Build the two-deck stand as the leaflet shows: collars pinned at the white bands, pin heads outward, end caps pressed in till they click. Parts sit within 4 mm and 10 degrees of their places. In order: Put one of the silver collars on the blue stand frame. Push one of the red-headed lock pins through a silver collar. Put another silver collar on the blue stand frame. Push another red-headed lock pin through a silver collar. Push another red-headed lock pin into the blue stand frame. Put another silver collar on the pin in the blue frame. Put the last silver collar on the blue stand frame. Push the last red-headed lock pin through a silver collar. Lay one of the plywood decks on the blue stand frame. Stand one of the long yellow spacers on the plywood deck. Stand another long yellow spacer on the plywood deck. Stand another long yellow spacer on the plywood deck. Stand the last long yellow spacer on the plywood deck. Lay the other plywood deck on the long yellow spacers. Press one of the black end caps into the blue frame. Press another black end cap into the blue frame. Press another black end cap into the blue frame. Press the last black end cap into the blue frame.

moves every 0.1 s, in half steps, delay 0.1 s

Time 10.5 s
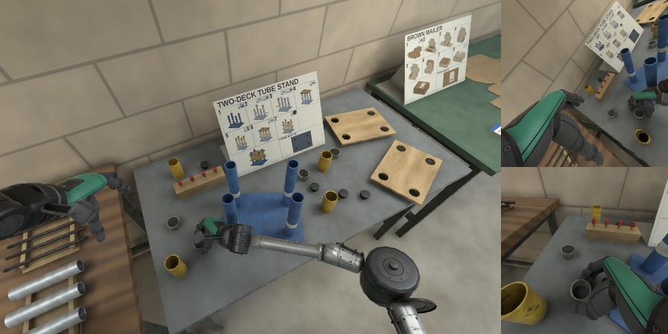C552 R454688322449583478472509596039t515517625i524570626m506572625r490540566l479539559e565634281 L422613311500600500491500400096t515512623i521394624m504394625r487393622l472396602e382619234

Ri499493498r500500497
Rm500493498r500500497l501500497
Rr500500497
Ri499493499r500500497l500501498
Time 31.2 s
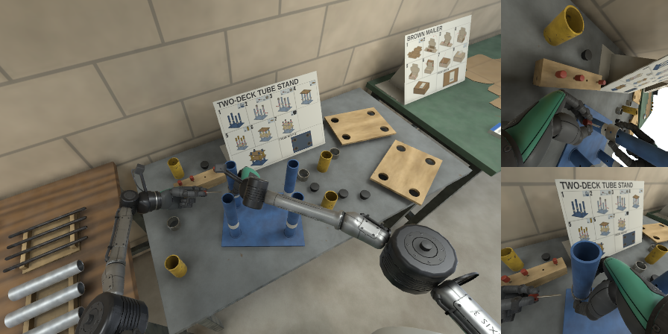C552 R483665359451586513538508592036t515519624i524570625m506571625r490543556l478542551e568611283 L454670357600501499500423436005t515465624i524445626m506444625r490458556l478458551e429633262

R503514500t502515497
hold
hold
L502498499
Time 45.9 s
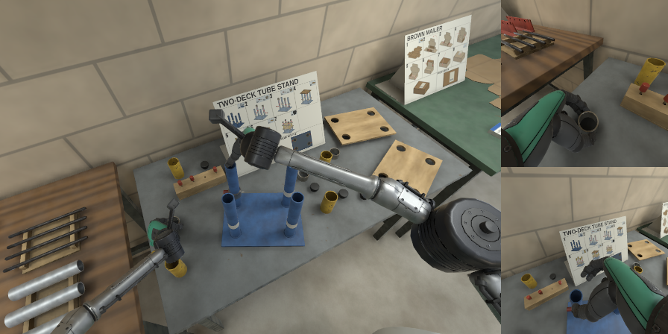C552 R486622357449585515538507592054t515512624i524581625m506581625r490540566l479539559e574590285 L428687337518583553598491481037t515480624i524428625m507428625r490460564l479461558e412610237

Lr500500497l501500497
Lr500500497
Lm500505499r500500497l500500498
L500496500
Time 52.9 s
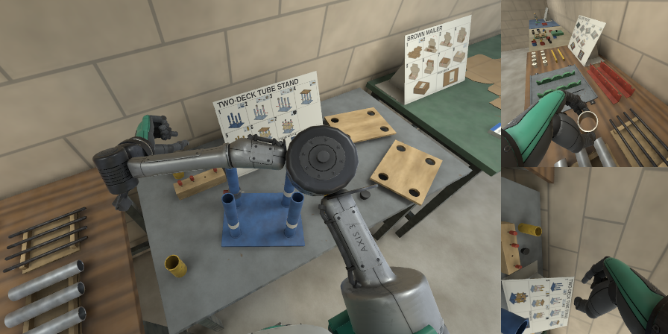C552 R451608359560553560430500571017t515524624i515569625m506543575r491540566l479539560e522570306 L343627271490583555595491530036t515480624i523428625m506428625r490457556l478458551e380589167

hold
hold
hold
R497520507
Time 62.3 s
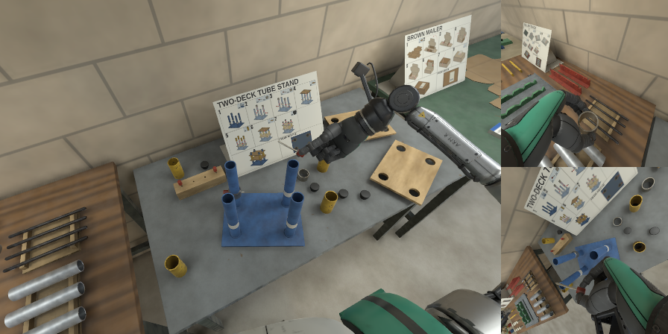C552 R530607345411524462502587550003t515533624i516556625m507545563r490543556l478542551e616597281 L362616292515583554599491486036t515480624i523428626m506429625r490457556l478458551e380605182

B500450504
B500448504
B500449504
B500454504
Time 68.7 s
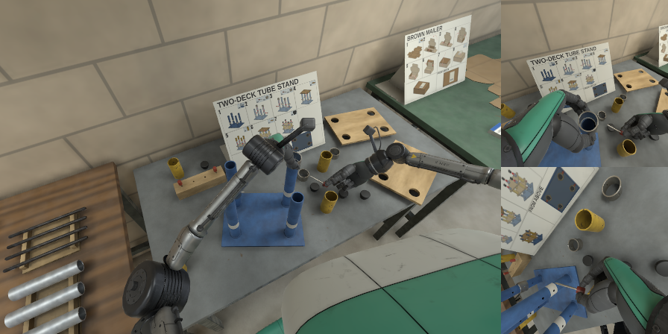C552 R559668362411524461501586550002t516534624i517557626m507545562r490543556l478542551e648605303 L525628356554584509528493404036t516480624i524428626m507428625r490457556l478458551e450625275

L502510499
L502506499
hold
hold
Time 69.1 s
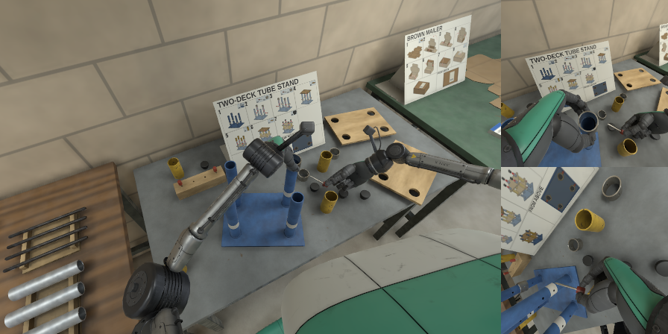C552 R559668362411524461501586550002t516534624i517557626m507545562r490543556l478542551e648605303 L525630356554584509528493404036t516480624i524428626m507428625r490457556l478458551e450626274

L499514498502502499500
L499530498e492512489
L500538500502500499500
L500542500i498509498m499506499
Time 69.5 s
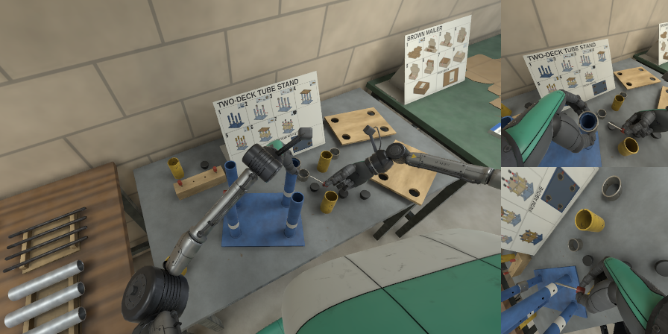C552 R559668362411524461501586550002t516534624i517557626m507545562r490543556l478542551e648605303 L525633356554584509527493404036t516480624i524428626m507428625r490457556l478458551e449628273

L499554498
L499564498
L500568497
L499568498
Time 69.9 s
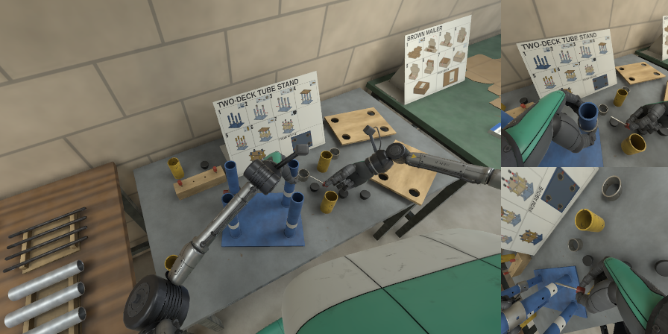C552 R559668362411524461501586550002t516534624i517557626m507545562r490543556l478542551e648605303 L525647356555583510527493404036t516480624i523428626m506428625r490457556l478458551e449633269

L499568498e499524481
L500566500e500520483
L502556499501500502500
L500544497
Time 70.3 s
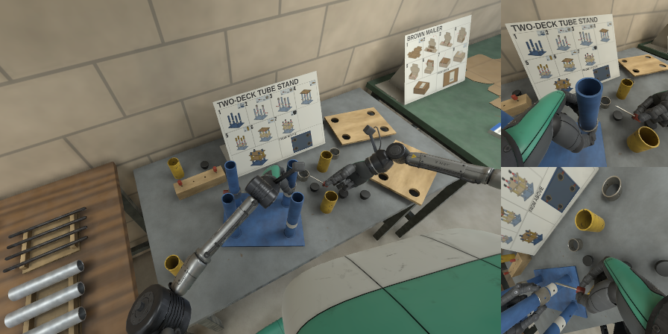C552 R559668362411524461501586550002t516534624i517557626m507545562r490543556l478542551e648605303 L525661356555583510527493404036t516480624i523428626m506428625r490457556l478458551e449639265

L499530498
L499522498
L499512498
hold
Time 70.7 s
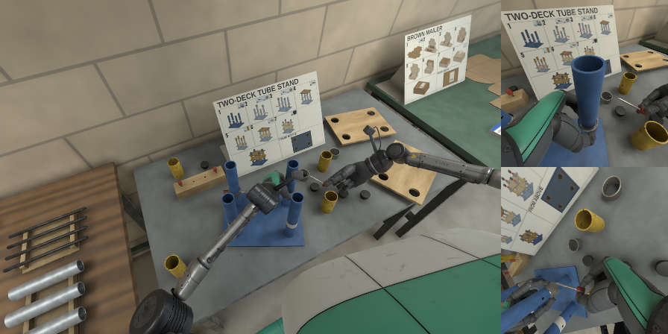C552 R559668362411524461501586550002t516534624i517557626m507545562r490543556l478542551e648605303 L525668356554583510527494404036t516479624i523428626m506428625r490457556l478458551e449642263

hold
hold
R488500497499480486500 L501496502t500486497m501506498
R475502493501458470500 L502492503500498503500
R470504492502448462500
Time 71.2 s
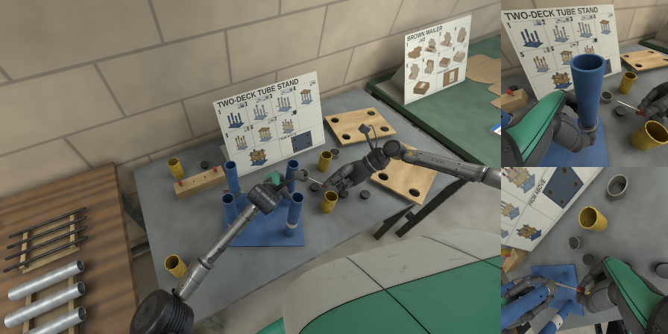C552 R558668361417529452502587550002t516534624i517557626m507545562r490543556l478542551e647607305 L525667356554584510527494404036t515480624i523428626m506428625r490457556l478458551e450642263

R470504492502450462500
R472502495502464472500
R478500496501478484500
R488500497
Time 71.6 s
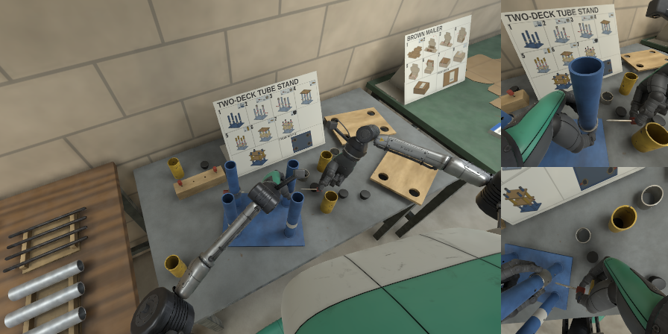C552 R553670359444545430506586551002t516534624i517557626m507545562r490543556l478542551e636616316 L525667356553584510528494404036t515480624i523429625m507428625r490457556l478458551e450642264

hold
R499500498502500499500
hold
R500498500
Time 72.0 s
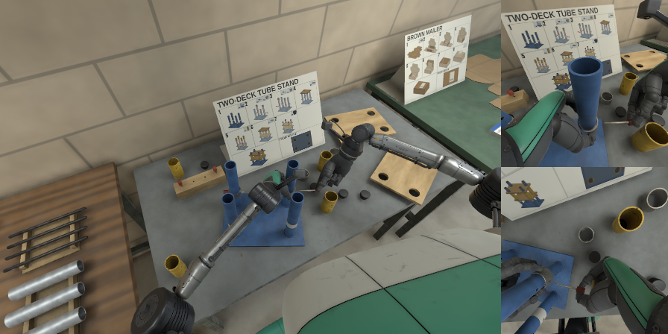C552 R552670358447547429506585552002t516534624i517557626m507545562r490543556l478542551e633617317 L525667356553584510528494404036t515480624i523429625m507428625r490457556l478458551e450642264

R500498500
R494500499 L500498500
R489500498 L500498500500500497500
R490500500499498498500
hold
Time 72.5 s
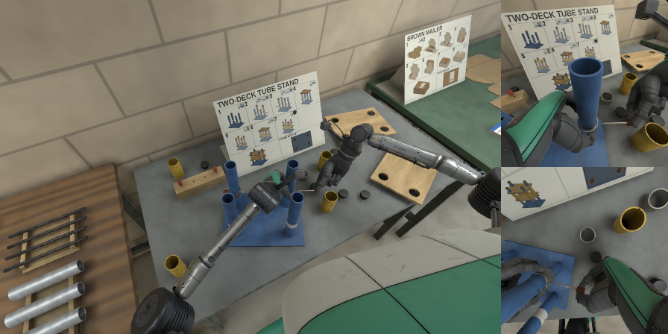C552 R551670358447547429506585552002t516534624i517557626m507545562r490543556l478542551e633617318 L525667356553584510528494404036t515480624i523429625m507428625r490457556l478458551e450642264

R500498500500500500500 L500498500
R502498499
hold
R499500498
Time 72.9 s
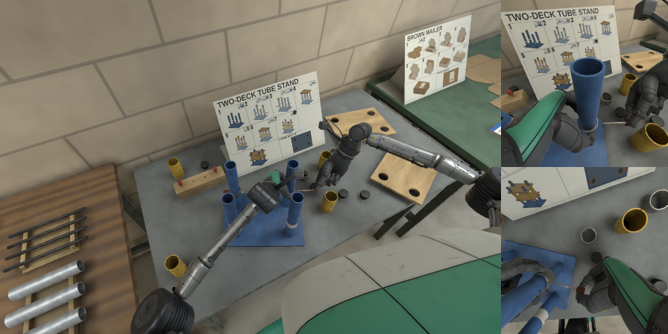C552 R550670359447547429506585552002t516534624i517557626m507545562r490543556l478542551e632617318 L525667356554584510528494404036t515480624i523429625m507428625r490457556l478458551e450642264

R497500500
R494500499500502500500
R493500497
R493500497
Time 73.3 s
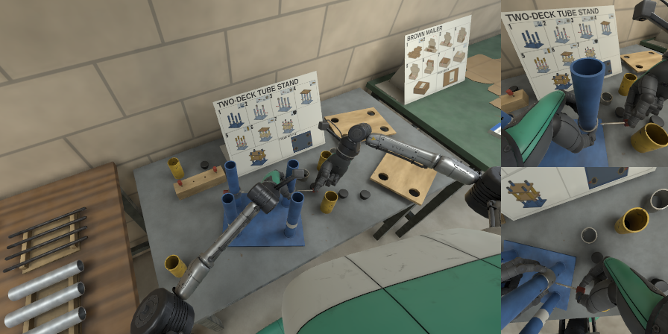C552 R549670359447547429507585552002t516534624i517557626m507545562r490543556l478542551e632617318 L525667356554584510528494404036t515480624i523429625m507428625r490457556l478458551e450642264

R493500497
R493498500
R494498499
hold
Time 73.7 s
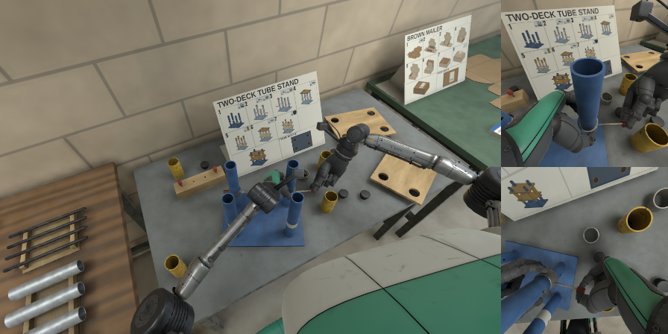C552 R548670358447547429507585551002t516534624i517557626m507545562r490543556l478542551e631618319 L525667356554584510528494404036t514480624i523429625m507428625r490457556l478458551e450642264

Lt504485497m499507498
hold
R500500500
R507500500t503510497i501488496
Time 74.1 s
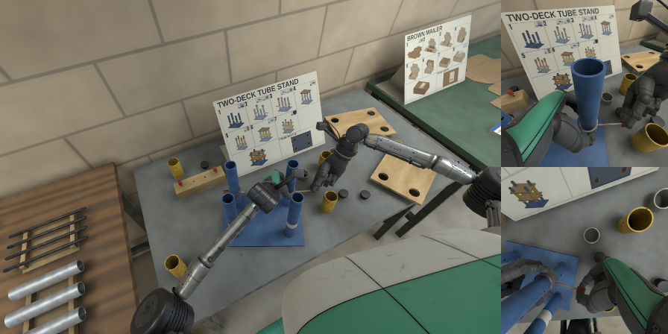C552 R548670358447547429507585551002t516534624i516558626m507545562r490543556l478542551e631618319 L525667356554584510528494404036t515479624i523429625m506428625r490457556l478458551e450642264

R517500500
R522500499
R522498499
Lt500485497
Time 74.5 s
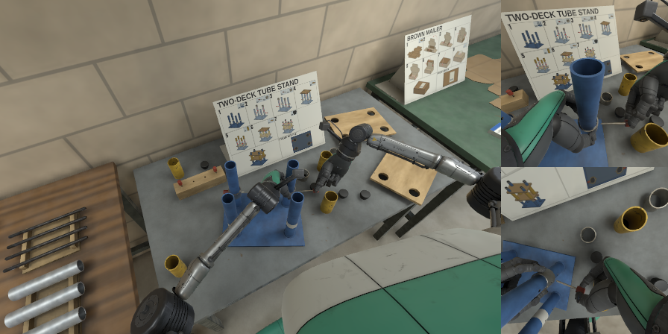C552 R551670358447547429507585552002t517534624i516557626m507545562r490543556l478542551e633617318 L525667356554583510528494404036t516480624i523428625m506429625r490457556l478458551e450642264

hold
R500500500t500510497i502489496
hold
R500500500500500503500
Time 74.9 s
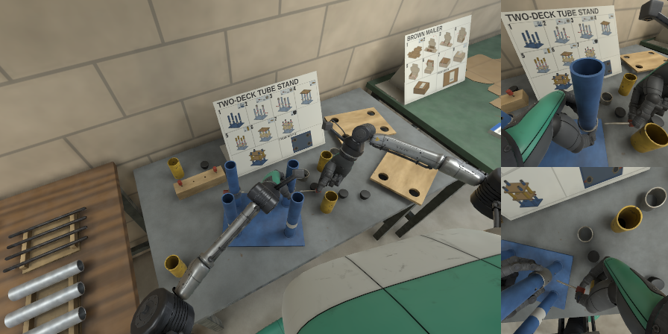C552 R552670358447547429507585551002t517534624i516557626m507545562r490543556l478542551e634616317 L525667356554583510528494404036t515480624i523429625m506429625r490457556l478458551e450642264

R491500501500494510500 L500498500503498500500
R485500503500490517500e492502506
R488500501499492513500 L500498500502500499500
L500498500502500499500
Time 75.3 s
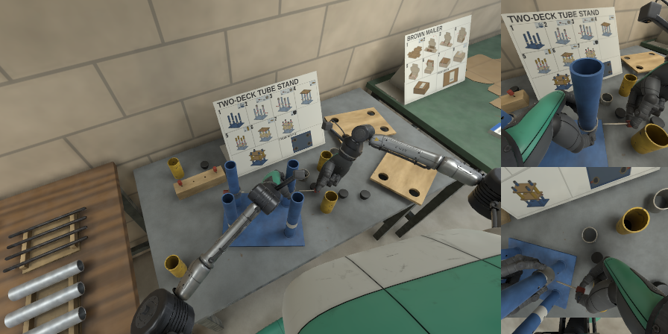C552 R551670358447543427499586552002t517533624i516557626m507545562r490543556l478542551e633617318 L525667356554583512529495404036t515480624i523429625m506429625r490457556l478458551e450642264

hold
hold
R497498500
R494498499502502499500t499511497
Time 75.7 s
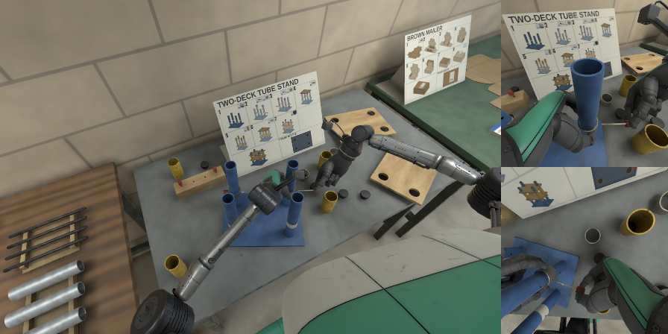C552 R550670359447542426497586551002t517533624i516557626m507545562r490543556l478542551e633617318 L525667356554583512529496404036t515480624i523429625m506429625r490457556l478458551e450642263

R493500500
R494500499499502498500
R492500499
R490498500
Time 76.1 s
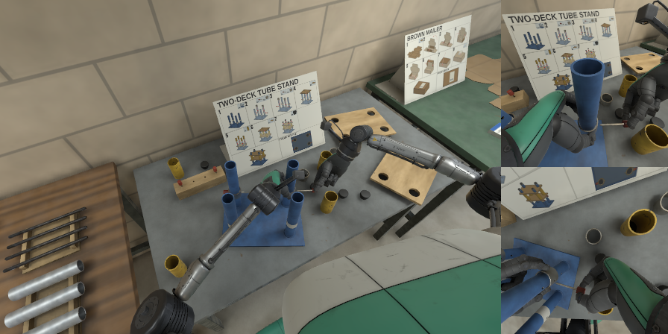C552 R549670359446542427498586552002t515533624i516557626m507545562r490543556l478542551e632617318 L525667356554583512529496404036t515480624i523429625m506429625r490457556l478458551e450642263

hold
hold
hold
R510500497
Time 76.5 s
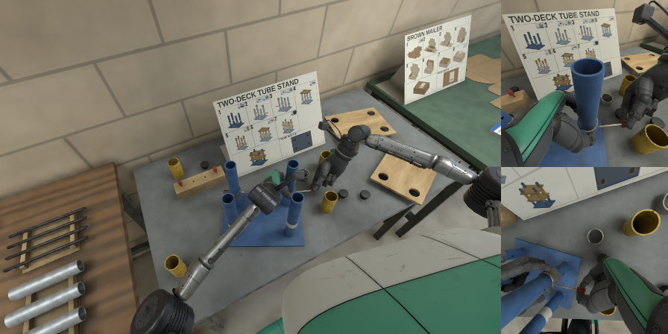C552 R548670359446542427498586551002t514533624i516557626m507545562r490543556l478542551e631618319 L525667356554583512529496404036t515480624i523429625m506429625r490457556l478458551e450642263

R519500499
R514500499t503511496
hold
hold
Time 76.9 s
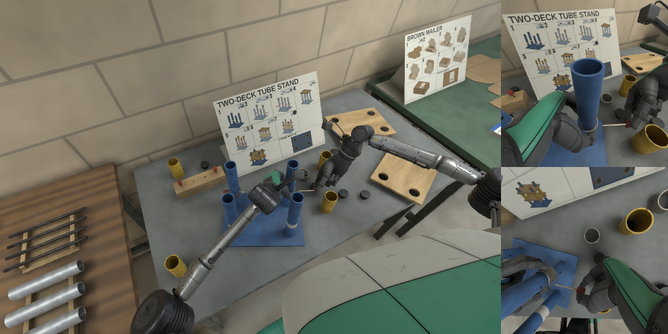C552 R550670358446542427498586551002t515533624i516557626m507545562r490543556l478542551e633617318 L525667356554583512529496404036t515480624i523429625m506429625r490457556l478458551e450642263

R500498500
R500498500502500499500
R499500498501504494500
R496500498500508490500
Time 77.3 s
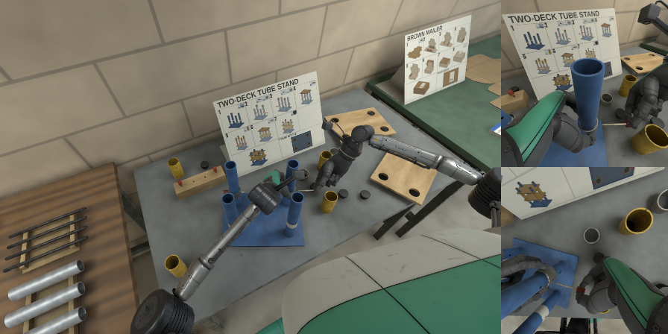C552 R550670359446543427498586552002t516533624i516557626m507545562r490543556l478542551e633617318 L525667356554583512529496404036t515480624i523429625m506429625r490457556l478458551e450642263

R494500499501508492500
R494500499
R496500498499500498500 Lt500486497
hold
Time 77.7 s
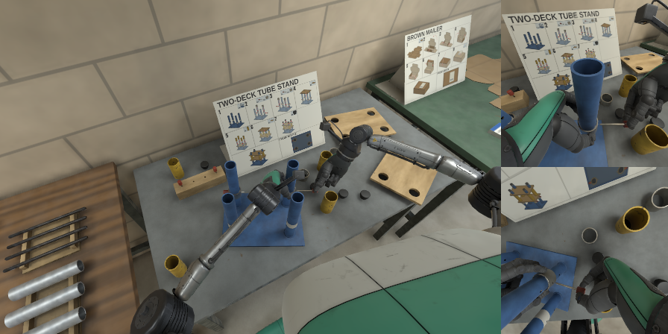C552 R549671358445546430505585552002t516533624i516557626m507545562r490543556l478542551e633616318 L525667356554583512529496404036t515480624i523429625m506429625r490457556l478458551e450642263

R500498500
hold
hold
hold
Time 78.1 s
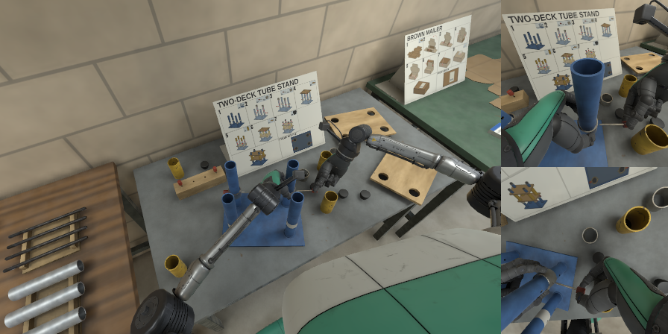C552 R549670358446546430505586551002t516533624i516557626m507545562r490543556l478542551e633617318 L525667357554583512529496404036t514480624i523429625m506429625r490457556l478458551e450642263

R499500498
R499500498500500503500
R496500498
R494500499
R493500500
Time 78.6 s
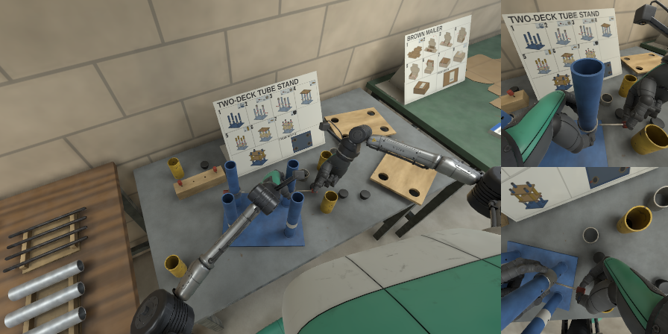C552 R549670358445545430504586551002t516533624i516557626m507545562r490543556l478542551e633617318 L525667356554583512529496404036t514480624i523429625m506429625r490457556l478458551e450642263

R494498499t501511497 Lt502485497i500508498
R496498498
hold
hold
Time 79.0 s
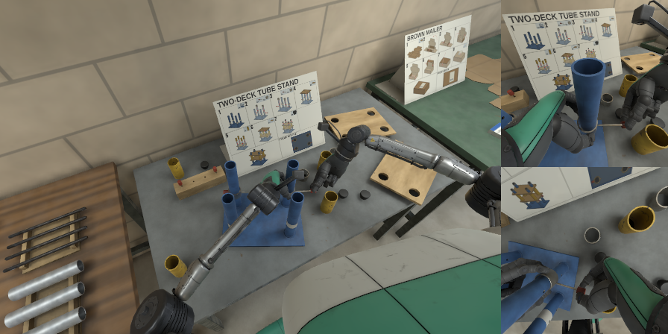C552 R548671358445545430504586551002t515533624i516557626m507545562r490543556l478542551e632617319 L525667356554583512529496404036t513480624i524429625m506428625r490457556l478458551e450642263

R502498499
R504498499 Lt504485497
R506498501
hold
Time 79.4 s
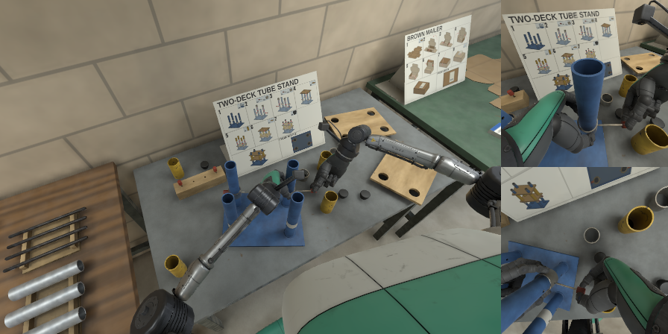C552 R548670358445545430504586551002t515533624i516557626m507545562r490543556l478542551e632617318 L525667356554583512529496404036t514480624i524429625m506429625r490457556l478458551e450642263

R501498502
R500498500
hold
hold
R500500500
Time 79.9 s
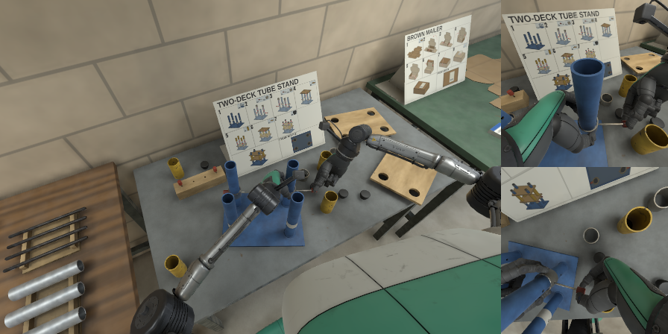C552 R549670358445545430504586551003t515533624i516557626m507545562r490543556l478542551e632617318 L525667356554583512529496404036t516480624i524429625m506429625r490457556l478458551e450642263

R500502500
R500502500
hold
R500500500
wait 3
R498500501
